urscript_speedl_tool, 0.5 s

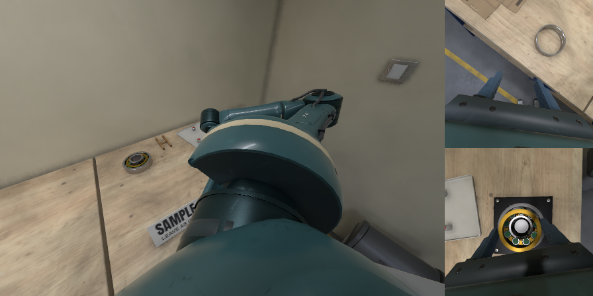R 21 413 466, 27 91 32, 77 0 -64, 86. L -482 351 -206, -39 90 21, 47 -1 89, 68. Base. Head -73 40. Camera 500, 0 64 77, 100 0 0

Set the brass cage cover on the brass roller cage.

speedl(in_tool([-0.013, 0.004, 0.050, 0.00, 0.00, 0.00]), a=5) # right
rq_move(62) # right
speedl(in_tool([0.000, 0.000, 0.000, 0.00, 0.00, 0.00]), a=5) # left
rq_move(97) # left
set_base([0.000, 0.000, 0.000])
set_head([0.00, 0.00])
